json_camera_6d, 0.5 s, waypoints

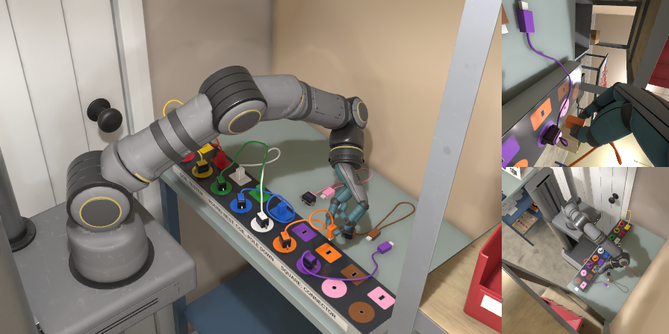R 151 111 1225, -57 82 4, 64 47 -60, 2, tips 13 29 104, 14 49 105, 6 37 55. Base. Camera 1838, 1 -76 -65
{"arm": {"position": [0.151, 0.111, 1.225], "rotation": [0.516, 0.318, 0.795, 0.642, 0.471, -0.605], "gripper": 0.002, "thumb": [0.013, 0.029, 0.104], "index": [0.014, 0.049, 0.105], "middle": [0.006, 0.037, 0.055]}, "base": [0.000, 0.000, 0.000]}

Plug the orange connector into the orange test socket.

{"arm": {"position": [0.150, 0.127, 1.237], "rotation": [0.516, 0.331, 0.791, 0.640, 0.465, -0.612], "gripper": 0.000, "thumb": [0.014, 0.032, 0.103], "index": [0.014, 0.045, 0.104], "middle": [0.006, 0.037, 0.056]}, "base": [0.000, 0.000, 0.000]}
